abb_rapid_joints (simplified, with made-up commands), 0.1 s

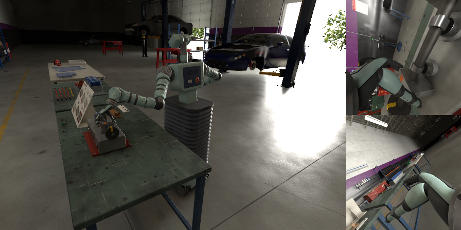R joints -6 73 -24 111 23 35 98, 402 -275 149, 21 98 -5, 98 -20 9, 81, tips 13 -10 103, 18 89 104, 3 90 105. L joints -35 38 76 92 52 -98 36, -56 788 158, -45 9 -89, -21 -98 1, 81, tips 13 11 103, 18 -89 104, 3 -89 105. Torso joints 228. Base. Camera -1099 1230 666, 66 -64 -38, -69 -72 2
T_ROB_R: MoveAbsJ [-6.3,73.1,-23.5,111.3,23.3,35.1,97.5], v10, fine, tool0;
T_ROB_R: g_MoveTo 80.6;
T_ROB_R: Set_thumb [12.6,-10.3,103.3];
T_ROB_R: Set_index [17.8,89.0,104.3];
T_ROB_R: Set_middle [3.4,89.6,105.3];
T_ROB_L: MoveAbsJ [-34.6,38.4,75.5,92.3,51.8,-97.8,35.8], v10, fine, tool0;
T_ROB_L: g_MoveTo 80.6;
T_ROB_L: Set_thumb [13.1,11.2,103.0];
T_ROB_L: Set_index [17.9,-89.3,104.1];
T_ROB_L: Set_middle [2.9,-88.9,105.4];
Set_torso [228.3];
Set_base [0.0,0.0,0.0];

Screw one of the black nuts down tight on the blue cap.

T_ROB_L: MoveAbsJ [-35.0,38.9,76.5,92.7,53.0,-99.2,36.1], v40, fine, tool0;
T_ROB_L: Set_thumb [13.3,11.2,103.3];
T_ROB_L: Set_index [17.8,-89.3,104.5];
T_ROB_L: Set_middle [3.0,-89.2,105.4];
Set_base [0.1,0.0,0.0];
